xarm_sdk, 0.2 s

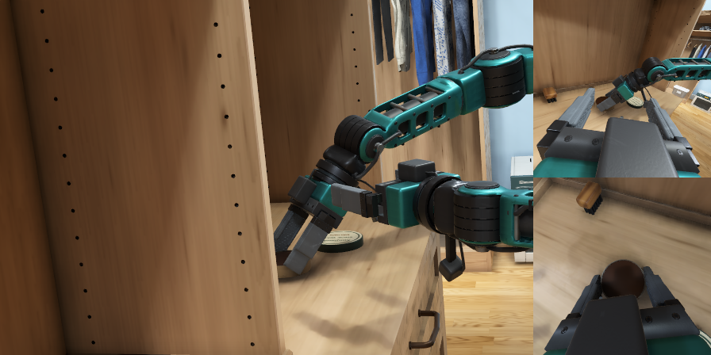R 643 170 25, 54 37 -75, 57 -82 0, 74. L 489 261 147, 71 -71 0, -71 -71 0, 94. Camera 290 1395 416, 28 -94 -21, -96 -27 -10
right.set_servo_cartesian([643.2, 169.8, 25.3, -179.9, -41.0, 34.6])
right.set_gripper_position(669)
left.set_servo_cartesian([488.8, 260.7, 146.6, -105.9, -89.8, -119.1])
left.set_gripper_position(850)

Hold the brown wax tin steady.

right.set_servo_cartesian([634.7, 172.5, 46.4, -179.9, -41.0, 35.3])
right.set_gripper_position(543)
left.set_servo_cartesian([488.7, 260.6, 146.7, -104.8, -89.8, -120.2])
